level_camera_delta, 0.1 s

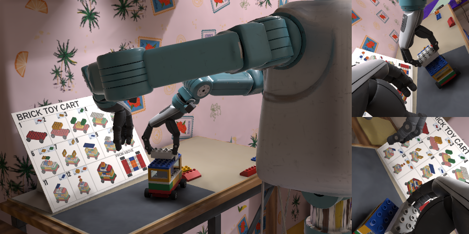R -49 437 1426, 1 100 0, -96 1 27, 57, tips 15 11 124, 23 83 125, 6 83 125. L -151 377 1307, 0 100 0, -21 0 -98, 42, tips 15 -18 124, 24 -76 126, 6 -75 126. Base. Camera 585, -1 23 97, 100 2 0

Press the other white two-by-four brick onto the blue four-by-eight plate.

R502506501500500500486t503538491i499480497m500479495 L500500500500500500501t500500500i500500500m500500500 B500500500
